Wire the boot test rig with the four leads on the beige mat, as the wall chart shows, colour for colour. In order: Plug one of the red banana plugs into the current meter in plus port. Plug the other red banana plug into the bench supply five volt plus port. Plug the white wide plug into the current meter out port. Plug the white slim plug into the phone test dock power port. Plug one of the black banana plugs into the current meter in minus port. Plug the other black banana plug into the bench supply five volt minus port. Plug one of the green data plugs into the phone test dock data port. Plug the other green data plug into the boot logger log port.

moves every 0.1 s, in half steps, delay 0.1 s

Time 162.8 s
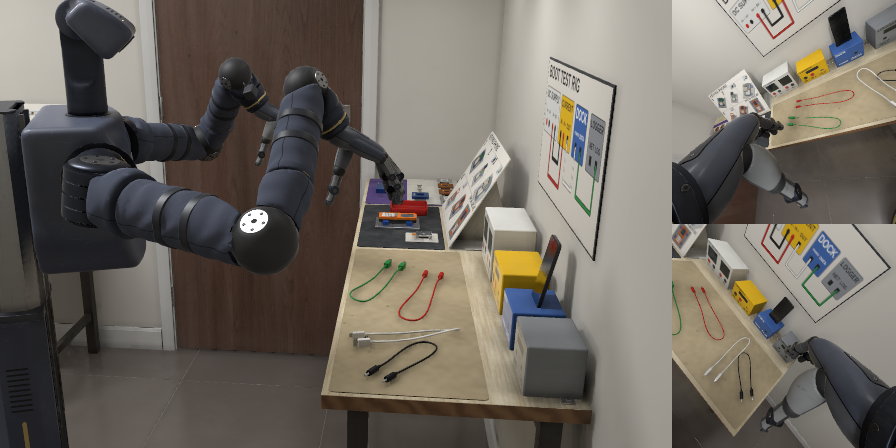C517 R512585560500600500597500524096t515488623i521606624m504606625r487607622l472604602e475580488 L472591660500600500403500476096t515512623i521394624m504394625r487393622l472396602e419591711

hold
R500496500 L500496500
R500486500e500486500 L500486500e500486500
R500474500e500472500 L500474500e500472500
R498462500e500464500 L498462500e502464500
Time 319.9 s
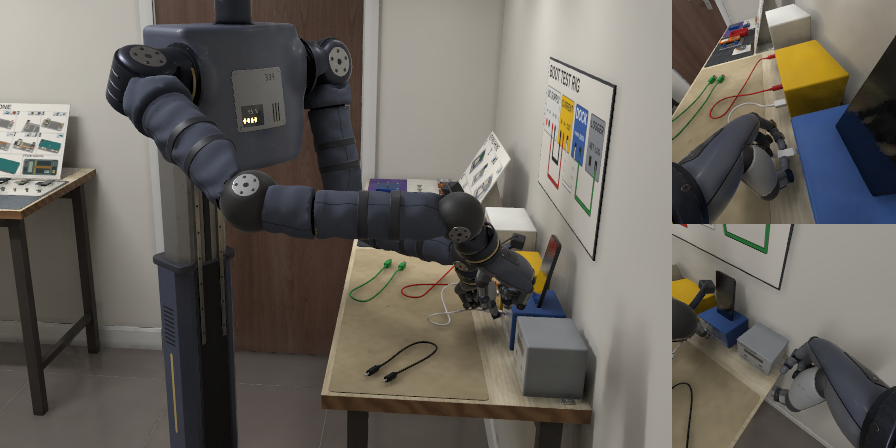C517 R568620526494593537599502511011t515529624i515566626m506543574r490540566l478539560e468574515 L587662603540592496506493400002t516466606i520443608m507455563r490457556l478458551e510616633

hold
L506500499
L508500499
L508498499
hold
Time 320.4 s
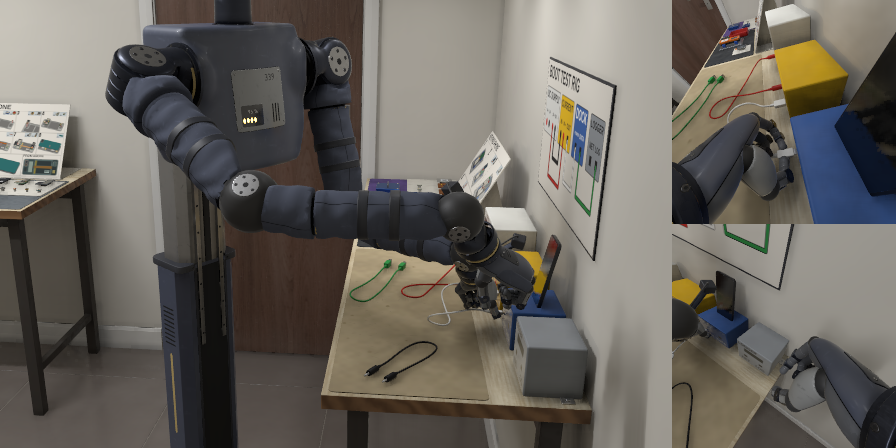C517 R568620526494593537599502511011t515529624i515566626m506543574r490540566l478539560e468574515 L587662603540592496506493400002t516466606i520443608m507455563r490457556l478458551e510615633

hold
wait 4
L502500500
L500500500
L500504500502500500500
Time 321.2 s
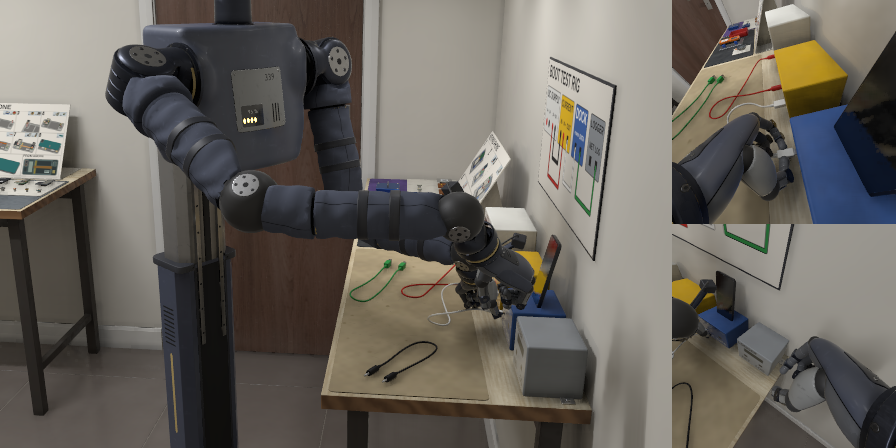C517 R568620526494593537599502511011t515529624i515566626m506543574r490540566l478539560e468574515 L587662603540591496506493400002t516466606i520443608m507455563r490457556l478458551e510615632

L500506500506500499500
hold
L502500502
L504498502506500499500
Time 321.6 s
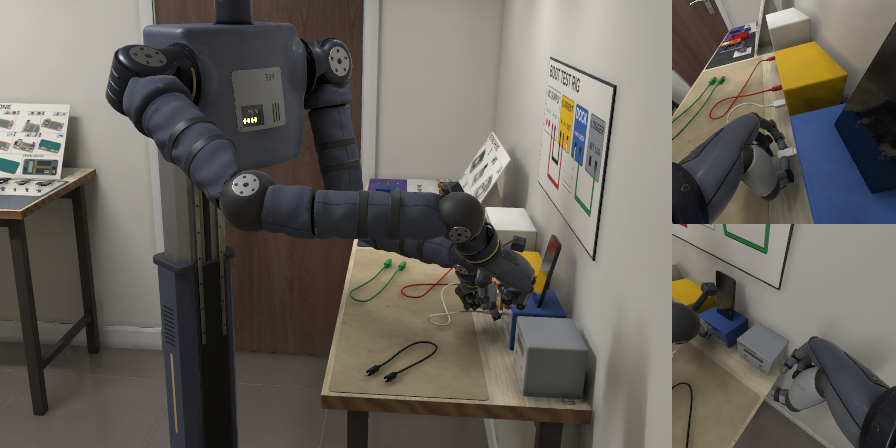C517 R568620526494593537599502511011t515529624i515566626m506543574r490540566l478539560e468574515 L587663603541591498506495400002t517466606i520443608m507455563r490457556l478458551e510615632

L506498501508500499500
L508498499498500500500
L508498499488500501500
hold
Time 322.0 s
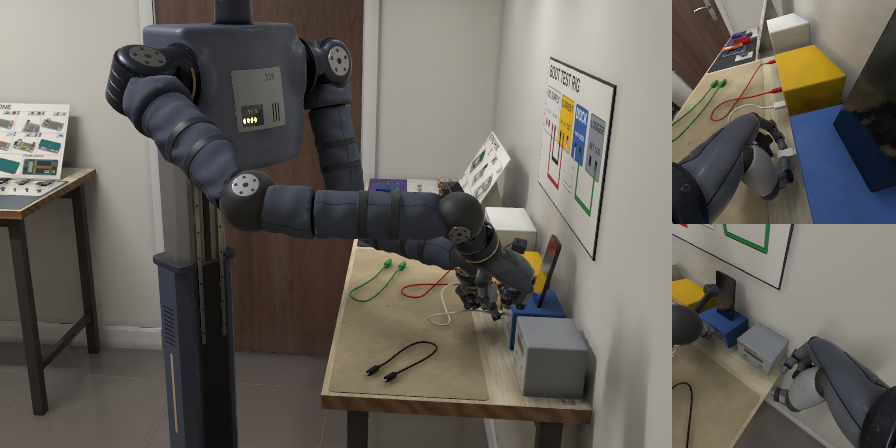C517 R568620526494593537599502511011t515529624i515566626m506543574r490540566l478539560e468574515 L587663603540591500506497400002t516466606i520443608m507455563r490457556l478458551e511615632

L508500499500500500500
L508500499504500500500
L508500499
hold
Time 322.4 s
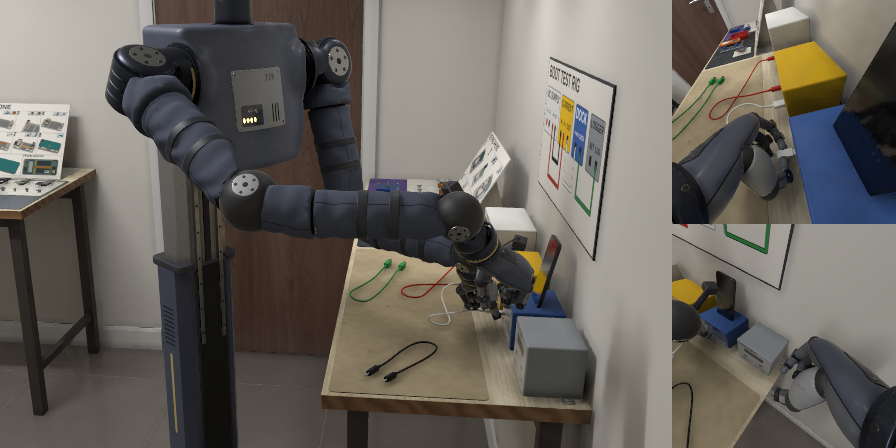C517 R567620526494593537599502511011t515529624i515566626m506543574r490540566l478539560e468574515 L587663603540592498506495400002t516466606i520443608m507455563r490457556l478458551e511615632

hold
L510500499506500499500t503489495i500511494
L512502499510500499500t503487493i501513492
L514500499502500500500
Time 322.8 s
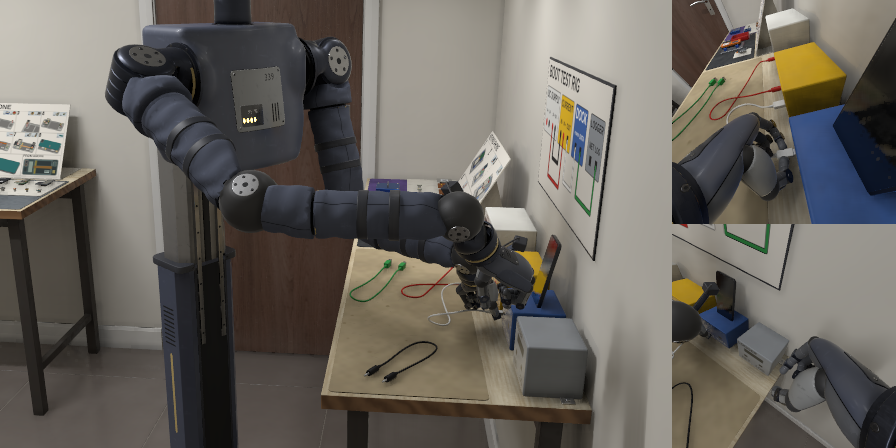C517 R567620526494593537599502511011t515529624i515566626m506543574r490540566l478539560e468574515 L588663603540592499506497400002t515466606i519443608m507455563r490457556l478458551e511615631

L514498501492500501500
L514498501488500501500
L512500499488500501500
L512500499496500498500
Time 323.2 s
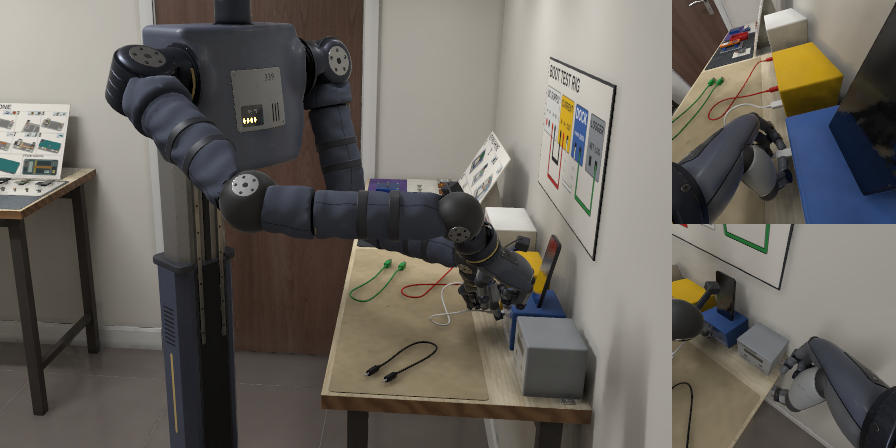C517 R567620526494593537599502511011t515529624i515566626m506543574r490540566l478539560e468574515 L589663603540592497506494400001t515465606i518443608m507455563r490457556l478458551e512615631

L512498499506500497500
hold
L512498499504500500500
hold
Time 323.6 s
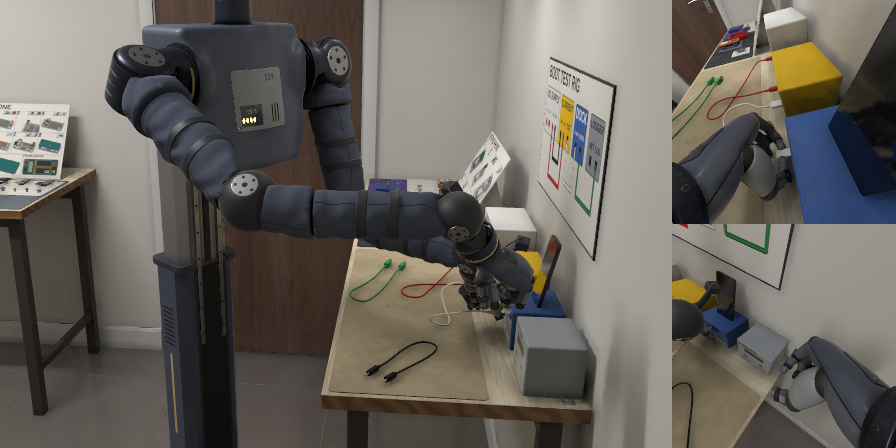C517 R567620526494593537599502511011t515529624i515566626m506543574r490540566l478539560e468574515 L589663603540592498506495400001t514465606i518443608m507455563r490457556l478458551e512615631

hold
L508498499
L504500500t505489495i503512493
L498500500e503502508
